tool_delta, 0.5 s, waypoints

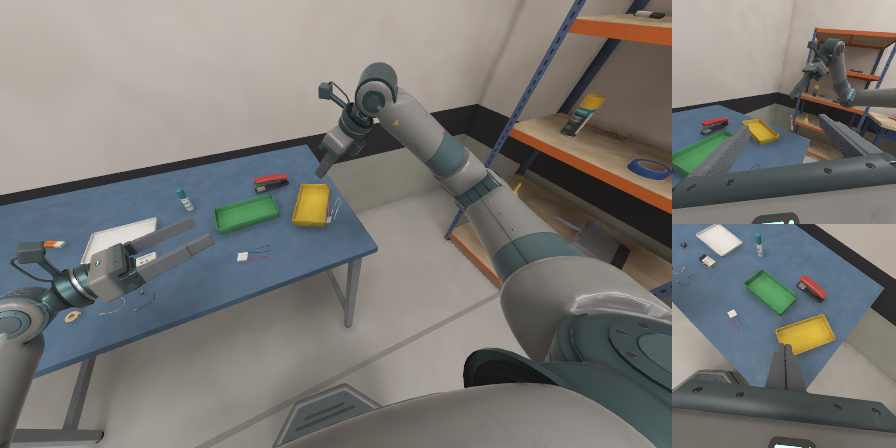R -41 355 527, -44 86 27, 52 0 86, 1. L -297 360 313, 70 7 71, 69 -33 -64, 128. Camera 1462, 0 73 68, 100 0 0

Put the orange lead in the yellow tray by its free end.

R627612579475504540504 L500500500500500500500
